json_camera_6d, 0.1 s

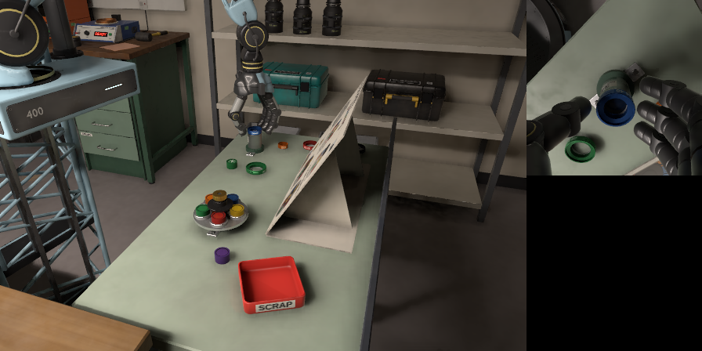R -29 -153 1242, 1 88 48, 89 -23 40, 53, tips 0 -39 176, 30 37 178, 0 37 178, -30 37 178. Camera 553, -1 -87 -49
{"arm": {"position": [-0.029, -0.153, 1.242], "rotation": [-0.456, -0.424, 0.782, 0.890, -0.225, 0.397], "gripper": 0.053, "thumb": [0.000, -0.039, 0.176], "index": [0.030, 0.037, 0.178], "middle": [0.000, 0.037, 0.178], "ring": [-0.030, 0.037, 0.178]}}

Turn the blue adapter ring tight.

{"arm": {"position": [-0.028, -0.151, 1.241], "rotation": [-0.806, -0.288, 0.518, 0.593, -0.393, 0.703], "gripper": 0.053, "thumb": [0.000, -0.039, 0.176], "index": [0.030, 0.036, 0.178], "middle": [0.000, 0.037, 0.178], "ring": [-0.030, 0.037, 0.178]}}
